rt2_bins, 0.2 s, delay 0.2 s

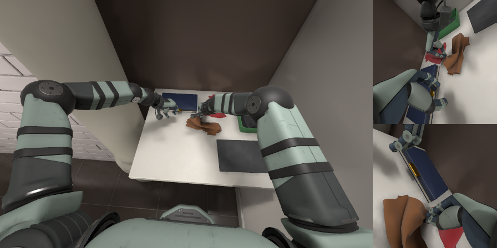R 637 -34 45, -1 0 -100, 97 25 -1, 0, tips 12 33 105, 20 40 105, 5 41 106, -8 36 47. L 595 124 91, 0 -1 -100, -69 72 0, 27, tips 13 -20 104, 20 -59 105, 5 -59 105, -8 -33 56. Base. Head 5 54. Camera 129 7 670, 58 5 -82, 8 -100 0

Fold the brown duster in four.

0 128 124 138 128 128 128 255 128 128 128 128 128 128 128 128 128 128 128 128 128 128 128 128 128 128 170 128 128 128 128 128 128 128 128 128 128 128 128 128 128 128 128 128
